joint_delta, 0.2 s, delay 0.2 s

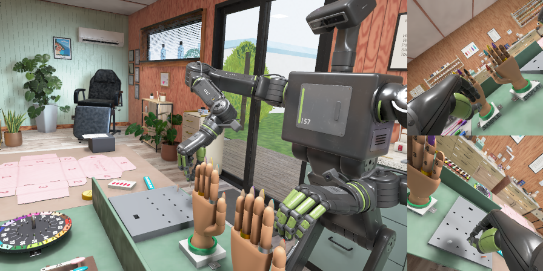R joints 104 47 -120 128 44 -72 103, 450 -171 928, 4 1 -100, 99 -14 4, 0, tips 15 39 124, 18 51 125, 6 44 65, -10 40 58, -21 39 53. L joints 37 68 -72 135 -28 -49 92, 451 176 940, 63 -19 -75, -72 21 -66, 8, tips 15 -36 124, 21 -58 125, 4 -58 125, -12 -58 122, -28 -60 109. Torso joints 422. Camera 858 461 1218, -57 -80 -21, -82 57 6

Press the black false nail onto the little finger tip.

R545374574444584436526500t501511497i501490496m500501498r499501499l500501499 L496499499497493501504499t500500500i500500500m500500501 T503
